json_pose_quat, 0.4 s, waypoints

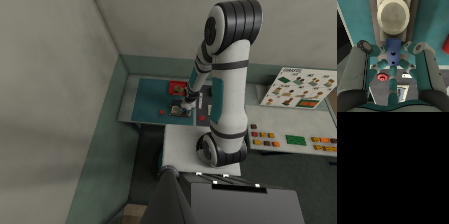R 373 84 839, 0 0 -100, 58 -82 0, 36, tips 0 -31 146, 30 -7 146, 12 19 145, -14 20 145, -20 -5 144. Base. Camera -1 192 1689, 37 2 -93, 7 -100 0
{"arm": {"position": [0.373, 0.084, 0.839], "rotation": [0.002, 0.953, 0.303, -0.001], "gripper": 0.036, "thumb": [0.000, -0.031, 0.146], "index": [0.030, -0.007, 0.146], "middle": [0.012, 0.019, 0.145], "ring": [-0.014, 0.020, 0.145], "little": [-0.020, -0.005, 0.144]}, "base": [0.000, 0.000, 0.000]}

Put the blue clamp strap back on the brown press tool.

{"arm": {"position": [0.373, 0.085, 0.834], "gripper": 0.021, "thumb": [0.000, -0.022, 0.143], "index": [0.018, -0.012, 0.142], "middle": [0.009, 0.017, 0.143], "ring": [-0.007, 0.012, 0.140], "little": [-0.018, -0.003, 0.143]}}
